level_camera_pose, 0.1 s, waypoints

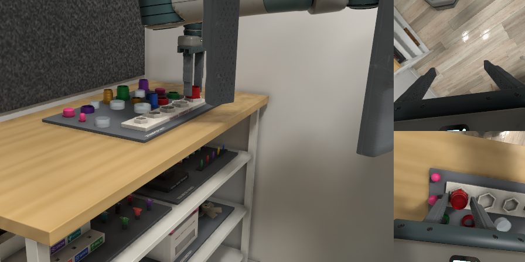R -2 288 1327, 0 100 -1, -44 -1 -90, 57. L 64 75 298, 0 100 0, 62 0 -79, 128. Base. Camera 341, 1 30 95, 100 -3 0
R499572582500600499456499410057 L516519325500600500562500421128 B500500500

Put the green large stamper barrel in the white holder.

R497564582 L516519324500600500562500421128 B500500501
